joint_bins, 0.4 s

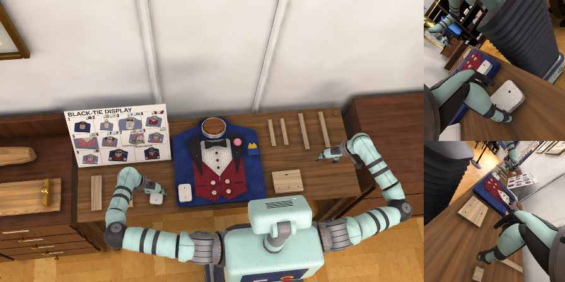R joints 21 77 -10 106 137 -91 -28, 399 -337 1000, -1 0 -100, 21 98 0, 40, tips 13 3 104, 12 76 105, 6 36 63. L joints 30 88 -48 93 153 -81 -80, 355 405 889, 0 -2 -100, 16 99 -2, 46, tips 13 1 105, 13 -80 106, 6 -36 62. Torso joints 281. Base. Camera -230 284 2761, 40 -7 -91, -11 -99 3

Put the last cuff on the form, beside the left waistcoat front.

128 128 128 128 128 128 128 128 128 128 128 128 128 128 128 128 128 126 122 127 123 123 130 125 146 128 128 128 128 128 128 128 128 128 128 128 128 128
